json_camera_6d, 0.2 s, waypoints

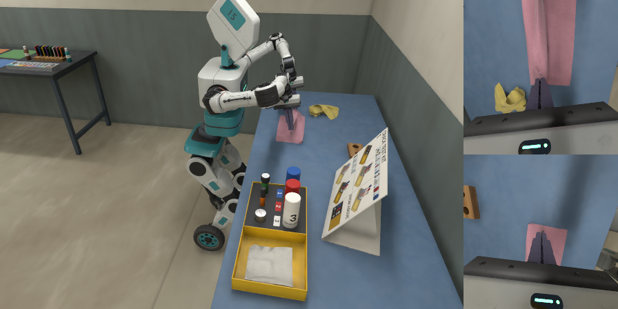R 303 -140 1608, 25 83 51, -94 7 34, 2. L 363 -273 1799, 25 82 52, -96 14 24, 2. Base. Camera 888, -1 -82 -57
{"right": {"position": [0.303, -0.140, 1.608], "rotation": [-0.246, 0.559, -0.792, -0.938, 0.069, 0.341], "gripper": 0.002}, "left": {"position": [0.363, -0.273, 1.799], "rotation": [-0.125, 0.555, -0.822, -0.961, 0.140, 0.240], "gripper": 0.002}, "base": [0.000, 0.000, 0.000]}

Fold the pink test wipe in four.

{"right": {"position": [0.289, -0.130, 1.618], "rotation": [-0.255, 0.552, -0.794, -0.931, 0.081, 0.355], "gripper": 0.005}, "left": {"position": [0.350, -0.265, 1.810], "rotation": [-0.168, 0.555, -0.814, -0.949, 0.131, 0.285], "gripper": 0.003}, "base": [0.000, 0.000, 0.000]}
